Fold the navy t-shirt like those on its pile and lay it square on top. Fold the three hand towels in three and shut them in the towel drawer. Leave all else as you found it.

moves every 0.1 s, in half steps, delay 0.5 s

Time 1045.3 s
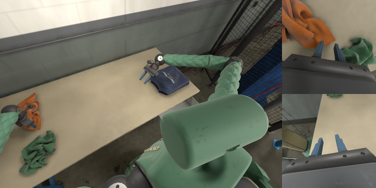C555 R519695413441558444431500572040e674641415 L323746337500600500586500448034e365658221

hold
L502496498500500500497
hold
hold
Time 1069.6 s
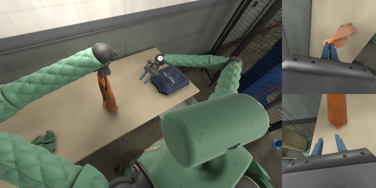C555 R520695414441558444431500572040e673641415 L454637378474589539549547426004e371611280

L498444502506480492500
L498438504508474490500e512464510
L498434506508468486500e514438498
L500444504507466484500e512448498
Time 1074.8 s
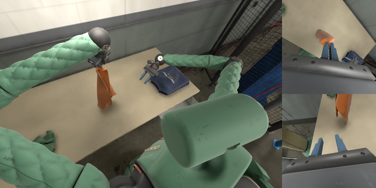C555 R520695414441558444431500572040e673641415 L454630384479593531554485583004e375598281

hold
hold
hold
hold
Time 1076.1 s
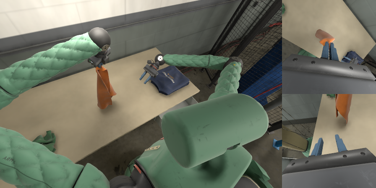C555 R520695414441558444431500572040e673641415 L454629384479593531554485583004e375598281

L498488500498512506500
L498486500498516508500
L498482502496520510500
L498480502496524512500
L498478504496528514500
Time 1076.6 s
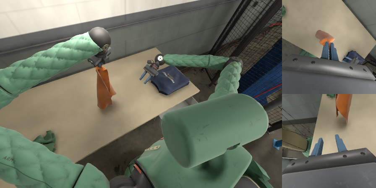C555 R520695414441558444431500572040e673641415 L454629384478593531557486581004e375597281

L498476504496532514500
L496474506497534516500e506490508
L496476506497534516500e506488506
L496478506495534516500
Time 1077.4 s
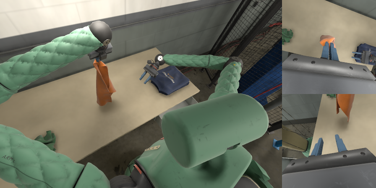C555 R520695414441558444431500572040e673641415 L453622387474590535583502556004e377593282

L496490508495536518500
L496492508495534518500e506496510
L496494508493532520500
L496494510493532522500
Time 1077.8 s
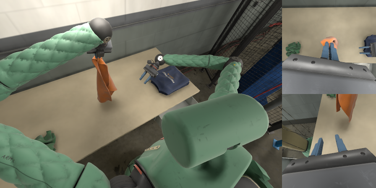C555 R520695414441558444431500572040e673641415 L452618389472588538593515532004e377591283

L496494510493532522500
L496494512493532522500
L496494512493532522500
L496494510491532522500
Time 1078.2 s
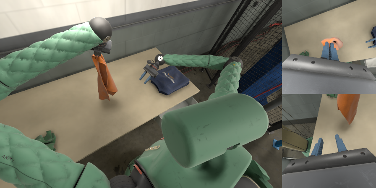C555 R520695414441558444431500572040e673641415 L451617392471586542596529508004e378590282

L494494510491532522500
L494496512493532522500e506494510
L494496512493530522500e506494510
L496496512493532522500e506498512
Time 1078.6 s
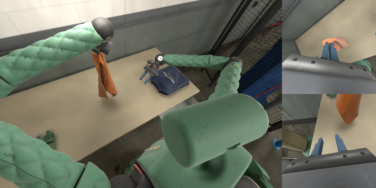C555 R520695414441558444431500572040e673641415 L451617395468584544590542486004e379588284

L496496512493532522500e504500510
L494494514493532522500e504498510
L494494514493532522500e504500510
L494496512491532522500e504500510
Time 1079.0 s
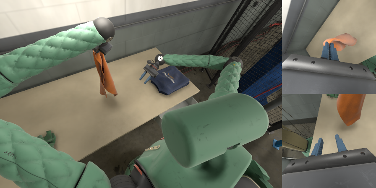C555 R520695414441558444431500572040e673641415 L450616399464581547574555461004e380586285

L494498512491532522500e504502510
L496496512493532522500e502502508
L496496510493530522500e502500506
L494496508489526524500
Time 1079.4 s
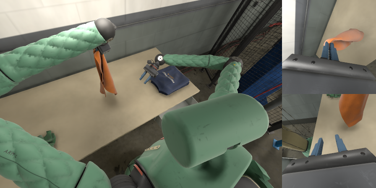C555 R520695414441558444431500572040e673641415 L449616402463578550553562443004e381584285

L494498510483522527500
L496496512481518529500
L496496512481516529500
L494498510481514531500
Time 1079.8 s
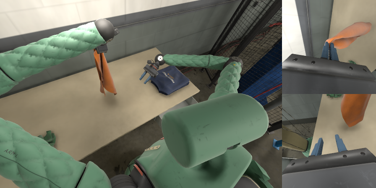C555 R520695414441558444431500572040e673641415 L448616405462576554531565430004e381583285

L492498510481514531500
L492500510479514531500e531474535
L494500510479514529500e533474535
L496500510479514531500
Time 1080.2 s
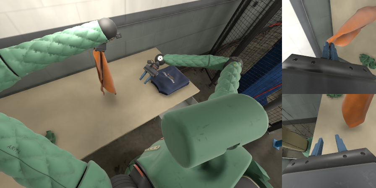C555 R520695414441558444431500572040e673641415 L447616409456574551504558419004e384579288

L494502510479514531500
L494502508481514531500
L494502506481516531500
L496504504479516529500
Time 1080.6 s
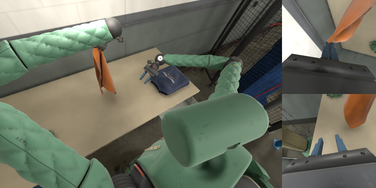C555 R520695414441558444431500572040e673641415 L446616412446570546486546412004e390573293

L498504502481514527500
L500504500483512527500
L500506498485510523500e527486523
L500516496493510516500
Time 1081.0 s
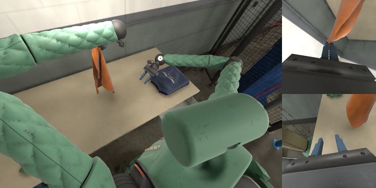C555 R520695414441558444431500572040e673641415 L444618415434563542466525409004e396568298

L500526496500508512500
L498532496502508510500
L498532496502506506500
L500524496502504504500
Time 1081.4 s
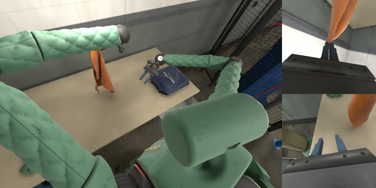C555 R520695414441558444431500572040e673641415 L444619416427555540454505411004e401564301

L500512496
L502504496500502502500
hold
hold
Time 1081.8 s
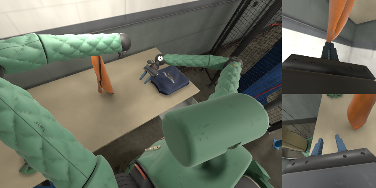C555 R520695414441558444431500572040e673641415 L444625416425549544449500414004e402563302

hold
hold
hold
L498496496
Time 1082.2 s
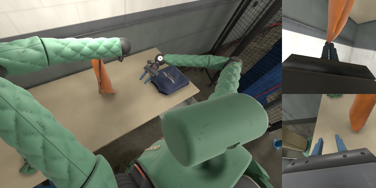C555 R520695414441558444431500572040e673641415 L444629416425547545448500414004e402565303

hold
hold
hold
hold
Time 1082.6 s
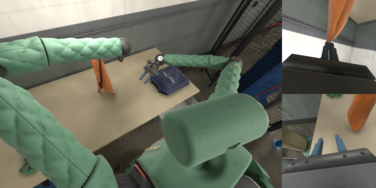C555 R520695414441558444431500572040e673641415 L444628416425547545448500414004e402565303

hold
hold
hold
hold
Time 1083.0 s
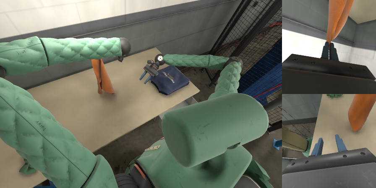C555 R520695414441558444431500572040e673641415 L444628416425547545448500414004e402565303

hold
hold
hold
hold
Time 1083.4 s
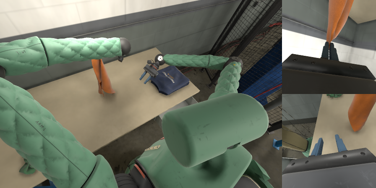C555 R520695414441558444431500572040e673641415 L444628416425547545448500414004e402565303

hold
hold
hold
hold
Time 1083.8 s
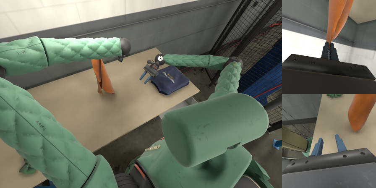C555 R520695414441558444431500572040e673641415 L444628416425547545448500414004e402565303

hold
hold
hold
hold
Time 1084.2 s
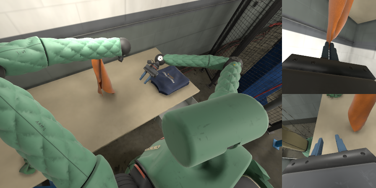C555 R520695414441558444431500572040e673641415 L444628416425547545448500414004e402565303

hold
hold
hold
hold
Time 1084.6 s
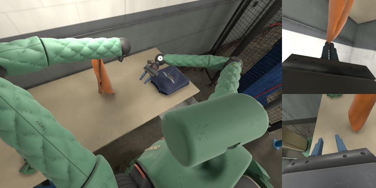C555 R520695414441558444431500572040e673641415 L444628416425547545448500414004e402565303

hold
hold
hold
hold
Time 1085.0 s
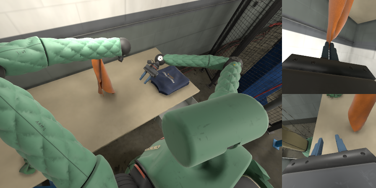C555 R520695414441558444431500572040e673641415 L444628416425547545448500414004e402565303

hold
hold
hold
hold
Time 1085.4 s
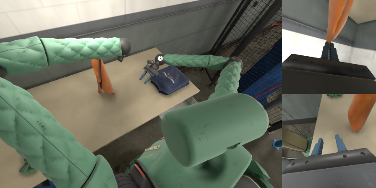C555 R520695414441558444431500572040e673641415 L444628416425547545448500414004e402565303

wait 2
Le512492510
Le526470507
Le536456505
Le540456505
Le540456505
Le542458505
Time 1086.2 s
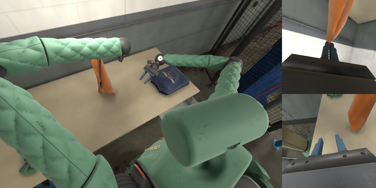C555 R520695414441558444431500572040e673641415 L444628416425547545448500414004e402565303

Le542460505
L498496496500502500500e530476505
L500492494500504500500e512492506
L500490492500508500500
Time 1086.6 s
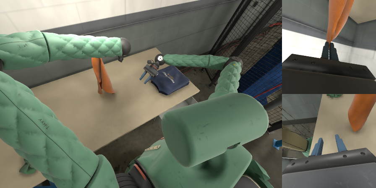C555 R520695414441558444431500572040e673641415 L444628416424547546448500414004e408556302

L500486492500514500500
L500484492500518500500
L500480490500522500500
L500476488502528500500
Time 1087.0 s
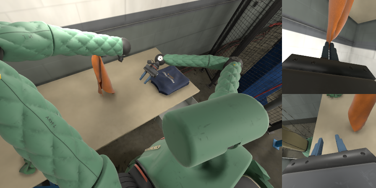C555 R520695414441558444431500572040e673641415 L444628416424547546448500414004e416546300

L502474486502532500500
L502474486500536500500
L500474486500538500500e458514445
L501478484500540500500
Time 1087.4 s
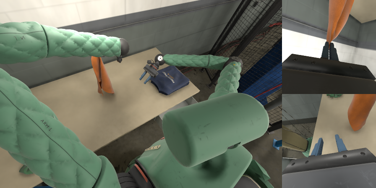C555 R520695414441558444431500572040e673641415 L444626416429547552441500419004e413545296

L503482484500540500500
L503488484500540500500
L503492484500540500500
L503494482502540498500
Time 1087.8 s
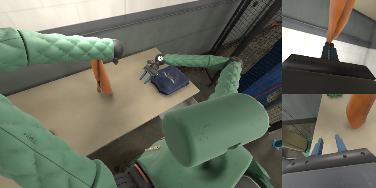C555 R520695413441558444431500572040e673641415 L444622413442547567425500434004e405546284

L503494482502540498500e462532451
L503496480500540500500
L505494480500542500500
L507494480500540498500
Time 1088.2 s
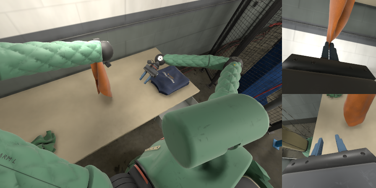C555 R520695413441558444431500572040e673641415 L445618411463547580409499458004e396549270

L505496480500540498500
L507496480500540500500e515474473
L507496480500540500500e545434482
L507496482500534500500e568412498
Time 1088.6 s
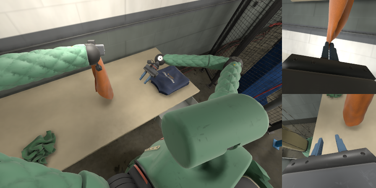C555 R520695414441558444431500572040e673641415 L446618408487547587401500486004e388555257

L506494486500526500500e580408511
L506496488500520500500e583412521
L502494490502518500500e567432524
L507500482500528500500e543458525
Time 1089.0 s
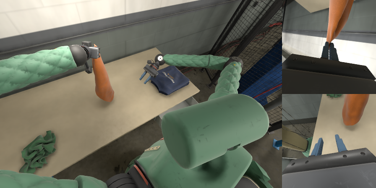C555 R520695413441558444431500572040e673641415 L447617404513547587401500515004e386555247

L507502478498536500500e511494522
L509500476498540500500e491512520
L509500476498540500500e481522523
L515498475500540500500e469534523
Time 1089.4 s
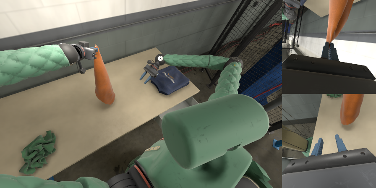C555 R520695414441557444431500572040e674641415 L448616402530546584406500533004e398540244

L519498473502540500500e457548521
L519500471500542498500e449560524
L515500471500540498500e447566526
L515502473500540498500e447572532
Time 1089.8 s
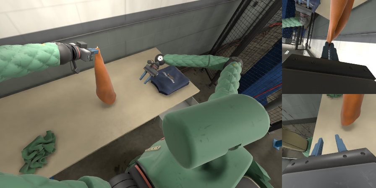C555 R520695414441558444431500572040e673641415 L450617398549547574416500555004e403535245

L511502478502540500500e449574538
L509504482500538500500e456572546
L506504486500536498500e464566549
L504512492500530498500e468564549
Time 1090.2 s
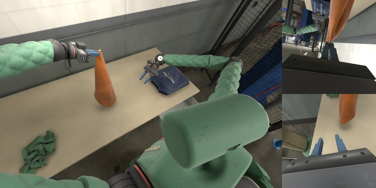C555 R520695414441558444431500572040e673641415 L454617393567547557435500576004e395543246

L502522494500522500500e470566545
L502532496500516500500e477554543
L500536494502512498500e487538538
L500530494502508498500
